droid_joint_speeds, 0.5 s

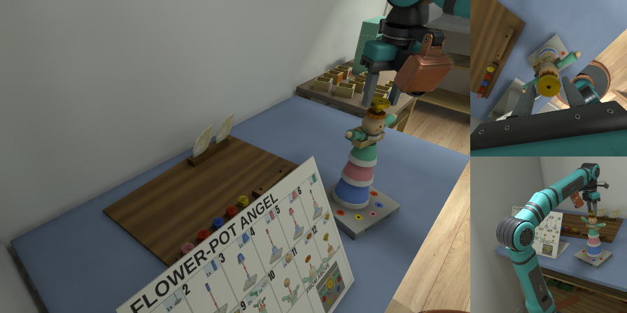R joints 4 -12 100 0 92 -150, 530 -31 310, 0 0 -100, -56 -83 0, 50. Base. Camera 309 607 586, 59 -56 -58, -68 -73 1

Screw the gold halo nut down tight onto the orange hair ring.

[0.00, 0.00, 0.00, 0.00, 0.00, -0.21, 0.72, 0.000, 0.000, 0.000]
